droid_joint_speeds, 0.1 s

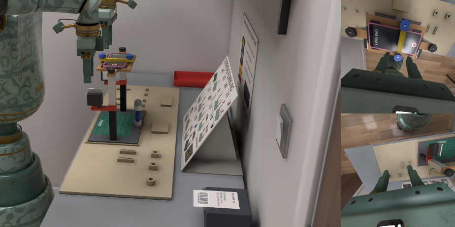R joints 139 59 -126 125 138 -96 81, 379 -269 300, 0 1 -100, -9 100 1, 50. L joints 114 14 -92 103 142 -108 -59, 388 0 326, 1 0 -100, -4 -100 0, 45. Torso joints 356. Base. Camera 656 -1549 741, -3 92 -39, 100 5 4

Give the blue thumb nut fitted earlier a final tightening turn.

[0.00, 0.00, 0.00, -0.01, 0.00, 0.00, 0.00, 0.55, 0.26, -0.03, -0.32, 0.15, 0.00, 0.46, 1.29, 0.59, 0.000, 0.000, 0.000, 0.00]
